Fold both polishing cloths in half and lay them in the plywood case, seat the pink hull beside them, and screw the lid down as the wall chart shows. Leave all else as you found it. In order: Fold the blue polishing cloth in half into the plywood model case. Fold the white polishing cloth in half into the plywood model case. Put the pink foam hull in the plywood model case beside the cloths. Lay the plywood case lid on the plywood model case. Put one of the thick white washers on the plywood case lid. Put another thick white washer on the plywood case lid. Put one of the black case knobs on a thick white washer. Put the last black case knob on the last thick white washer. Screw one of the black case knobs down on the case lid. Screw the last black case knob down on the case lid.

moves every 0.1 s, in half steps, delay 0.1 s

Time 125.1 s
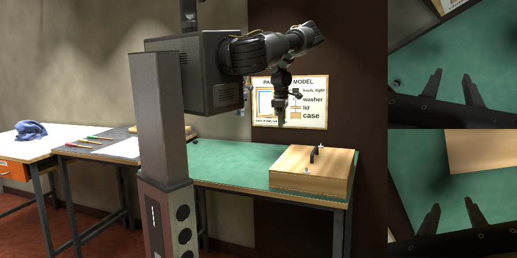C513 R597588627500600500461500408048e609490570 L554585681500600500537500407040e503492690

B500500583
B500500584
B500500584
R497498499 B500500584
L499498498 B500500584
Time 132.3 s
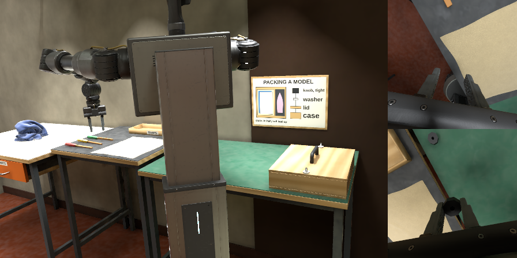C513 R472583680501600500574500432031e524488660 L367588662500600500594500534048e347495610

B500500473
R506500501 L504498502 B500500462
L507498503 B500500452
R506500501 B500500443
B500500436
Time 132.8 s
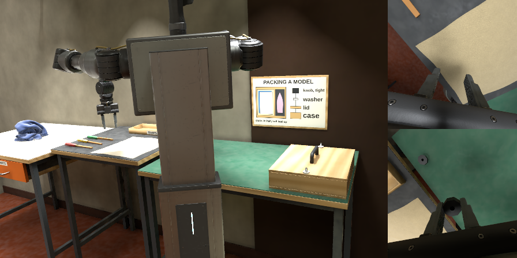C513 R490583681501600500564500423031e537488655 L384588677500600500598500521048e355495625

B500500430
B500500426
R503500498 L503500501 B500500422
B500500420
B500500421
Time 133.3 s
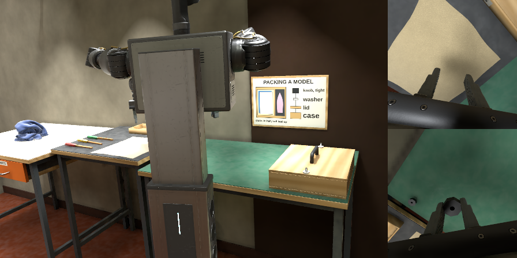C513 R528583675501600500541500409031e565488638 L425588700500600500600500494048e381495658

B500500423
B500500426
R497498499 B500500433
L497498499 B500500439
B500500446
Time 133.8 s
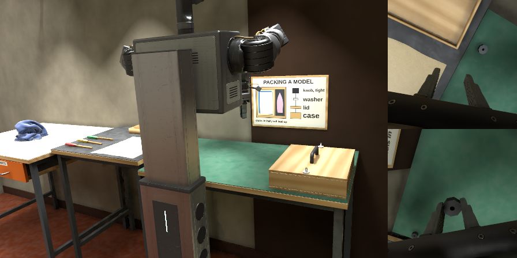C513 R562583660500600500514500401031e588488613 L470588712500600500594500467048e418495683

B500500455
L497500499 B500500466
B500500476
R496498501 L496500501 B500500487
R495498503 L494500499
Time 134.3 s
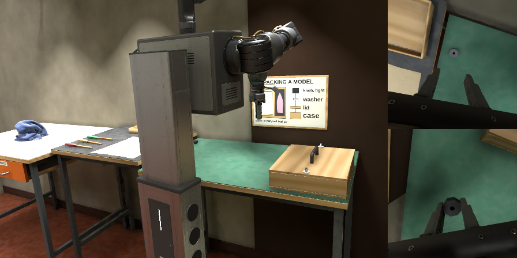C513 R578583648500600500501500400031e598488597 L493588713500600500589500454048e440495692

hold
R498500501
hold
hold
hold
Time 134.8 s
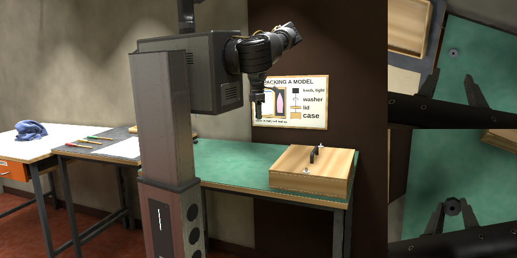C513 R577583649501600500500500400031e598488596 L493588712500600500589500454048e440495692

hold
hold
L501526502
L502554503
L503580505
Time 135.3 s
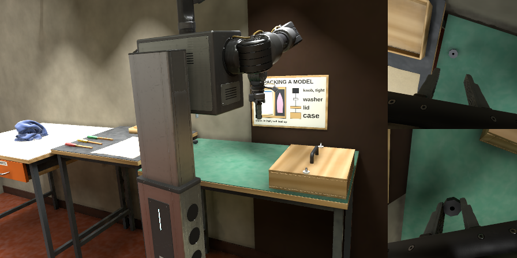C513 R577583649501600500501500400031e598488596 L493591713500600500589500454048e441496692

L504592507
L503596508
L503592505e528552498
L502578503502498499500e525542498
L502564503
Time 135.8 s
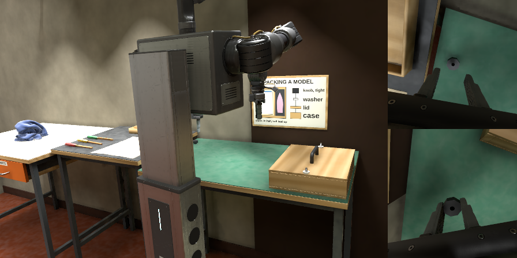C513 R577583649501600500501500400031e598488596 L494614714500600499589500454048e447509693

L501552502
L500546500
L500542500
L501538502
L502524499
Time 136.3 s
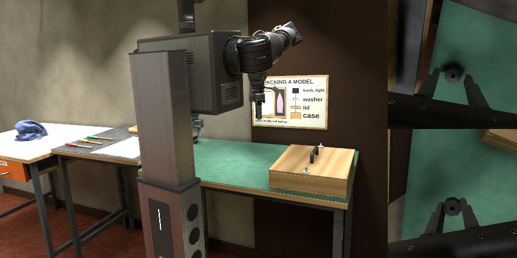C513 R577583649501600500501500400031e598488596 L494626715500600500589500455048e451518692

hold
hold
hold
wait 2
L501500502
hold
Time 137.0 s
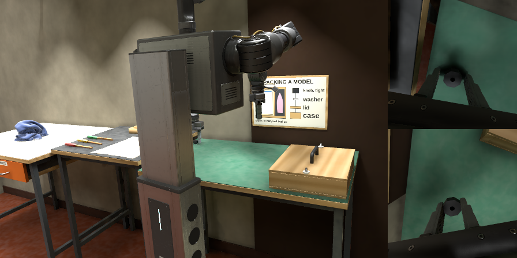C513 R577583649501600500501500400031e598488596 L494628715500600500589500455048e452520691

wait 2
L500500500500500500460
L500500500500500500460
L502498499500500500460
L502498499500500500466
hold
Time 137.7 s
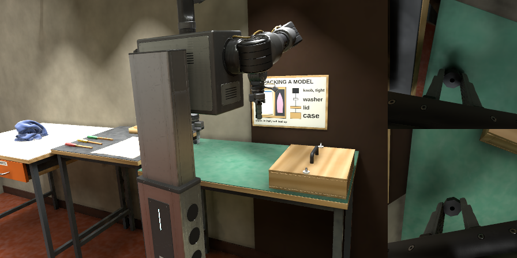C513 R577583649501600500501500400031e598488596 L494629715500600500589500455031e452520691

hold
R500500493500498500500 L503486498
R504500481500496500500 L508464494
R506502469500492500500 L527448487500502500500
R508502458500490500500 L549448472498506501500
R509502453500488500500 L573454461498508501500e549472501
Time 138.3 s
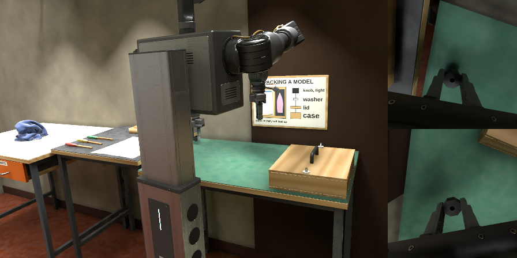C513 R578583646501600500503500400031e600487595 L496623714501600500589500454031e451517692

R511504447498486501500 L587456457500508500500e562476500
R511504445498486501500 L590458455500508500500e567478496
R512504442500486500500 L590458455500508500500e569480492
R511504440500486500500 L590458455500510500500e574482489
R511504440500484500500 L590456455500510500500e577480485
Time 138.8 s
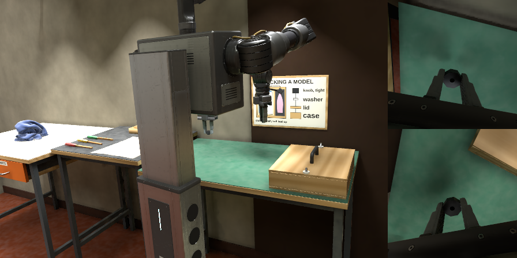C513 R580584633501600500515500401031e610486587 L517612704500600500586500448031e466511691

R511504440498484501500 L590458455500510500500e576480481
R512504442498486501500 L592458454500508500500e580476476
R512504442498486501500 L592458454500508500500
R512504442500486500500 L590458455500508500500
R509504441500484500500 L590456455500508500500
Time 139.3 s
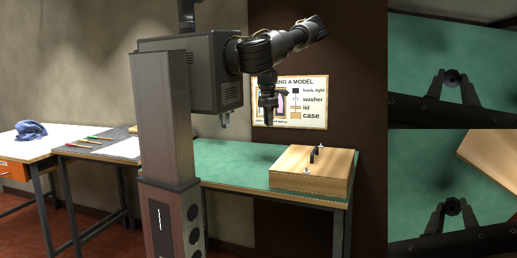C513 R583585618500600500527500404031e618485579 L539601692500600500581500442031e485505686

R508504444500486500500 L592456454500510500500
R509504448500486500500 L590458455500510500500
R509504453500488500500 L587460457500508500500
R508502461498490501500 L575464462500506500500
R505502468498492501500 L561472469502506499500e556482453
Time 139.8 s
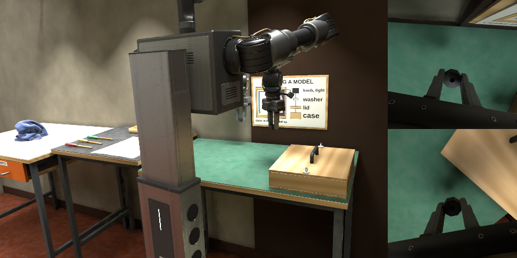C513 R586586605500600500539500408031e625485571 L562591681500600500577500436031e505501675

R504500478 L540482481502504499500e537484468
R501500490500498500500 L518490491
hold
hold
hold
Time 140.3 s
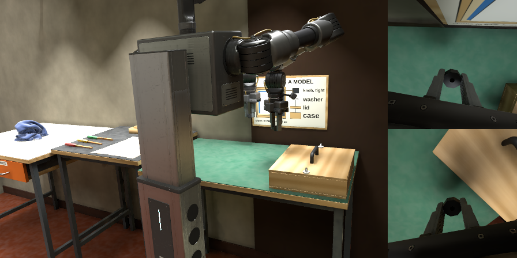C513 R587587600500600500543500410031e627485568 L571586676500600500575500433031e513498668

L500500500
hold
R501500497
hold
hold
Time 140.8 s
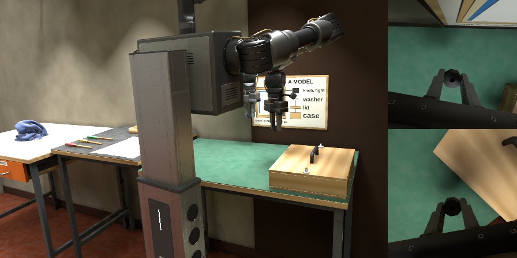C513 R587587600500600500543500409031e627485568 L571586677500600500575500434031e513498668

hold
B500500497
B500500488
B500500475
R502500496 L503500498 B500500462
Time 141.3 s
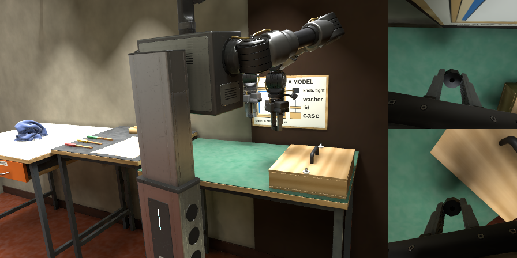C513 R588587598500600500540500409031e627485566 L573587675500600500573500432031e515498668

R504500495 B500500450
L504498495 B500500440
L502498496500502500500 B500500434
R499498498 L501498497 B500500429
R499498498 B500500425
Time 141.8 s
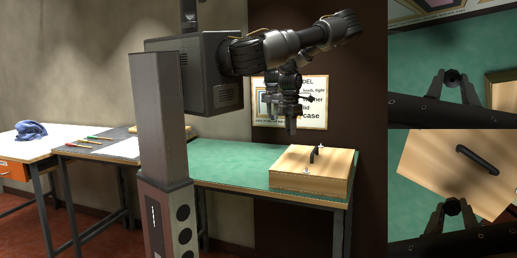C513 R597587575500600500520500402031e629485539 L600587654500600500557500418031e539498660

B500500423
B500500424
B500500430
B500500436
B500500444
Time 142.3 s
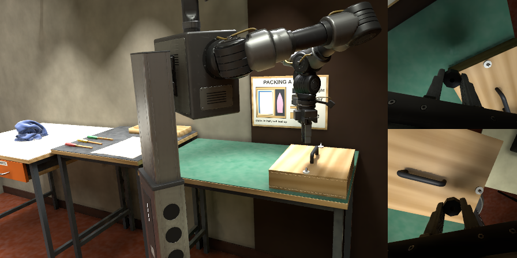C513 R602587544500600500493500400031e623485500 L626587619500600500532500405031e569498641

B500500455
B500500465
R499500503 L499500503 B500500477
R499500503 L498500504
R499500506
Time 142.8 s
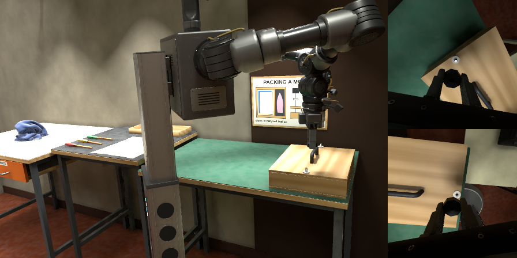C513 R601587528500600500479500402031e614485479 L635586599500600500519500402031e583498628

L499500506
L499500503500498500500
hold
hold
hold
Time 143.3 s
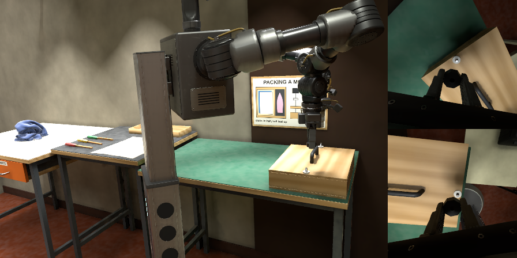C513 R601587529500600500480500402031e614485479 L634587600500600500520500402031e583498628

hold
hold
L513522498
L527546494500502500500
L535560491
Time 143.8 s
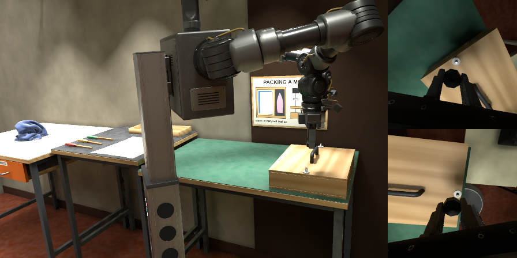C513 R601587529500600500480500402031e614485479 L636589600500600500520500402031e583499627

L533552492
L521532496
hold
hold
hold
